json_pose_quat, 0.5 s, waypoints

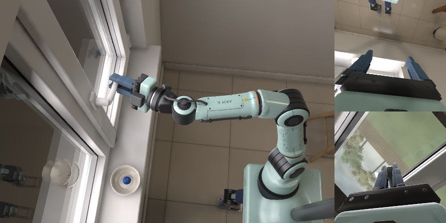R 577 -282 1360, 93 -34 -10, 10 53 -84, 17. L 312 173 1269, 0 0 -100, 0 100 0, 94. Camera 380 107 2220, 4 -34 -94, -99 -11 0
{"right": {"position": [0.577, -0.282, 1.360], "rotation": [0.521, -0.242, 0.702, -0.422], "gripper": 0.017}, "left": {"position": [0.312, 0.173, 1.269], "rotation": [0.002, 0.000, 1.000, 0.000], "gripper": 0.094}}

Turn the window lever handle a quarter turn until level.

{"right": {"position": [0.577, -0.298, 1.426], "rotation": [0.436, -0.375, 0.550, -0.606], "gripper": 0.000}}
